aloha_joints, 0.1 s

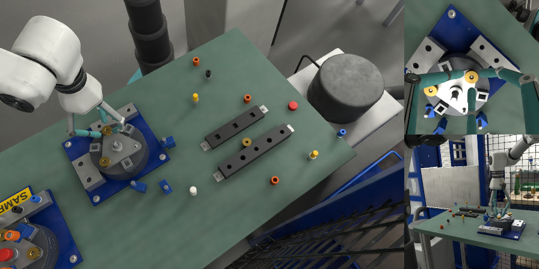R joints 75 109 -101 123 -101 66 121, 228 -459 96, -1 0 -100, 25 97 0, 31, tips 0 -22 200, 19 11 199, -19 11 199. Torso joints 481. Base. Camera 593 -598 742, -21 35 -91, 86 51 -1
[1.305, 1.894, -1.762, 2.149, -1.755, 1.160, 2.113, 0.18, 0.000, -0.022, 0.200, 0.019, 0.011, 0.199, -0.019, 0.011, 0.199, 0.481, 0.000, 0.000, 0.000]

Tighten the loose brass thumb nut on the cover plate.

[1.368, 1.903, -1.810, 2.154, -1.768, 1.177, 1.482, 0.18, 0.000, -0.022, 0.200, 0.019, 0.012, 0.199, -0.019, 0.011, 0.199, 0.481, 0.000, 0.000, 0.000]
